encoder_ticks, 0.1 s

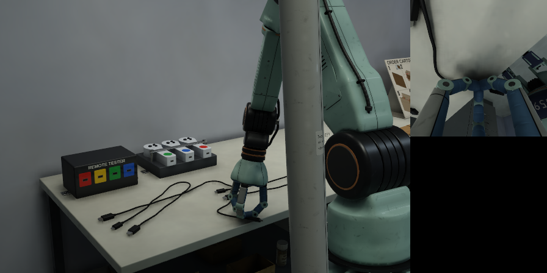R joints 10 21 133 30 26 138, 311 -12 8, -5 21 -98, -100 -7 4, 0, tips 0 -4 134, 6 4 135, -6 3 133. Torso joints 258. Base. Camera -467 661 525, 78 -56 -29, -58 -82 1
2167,2283,3557,2390,2349,3619,0,0,-4,134,6,4,135,-6,3,133,258,0,0,2048

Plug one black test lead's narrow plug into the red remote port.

2165,2289,3547,2386,2353,3626,36,0,22,108,-25,-15,92,23,-14,95,258,0,0,2048
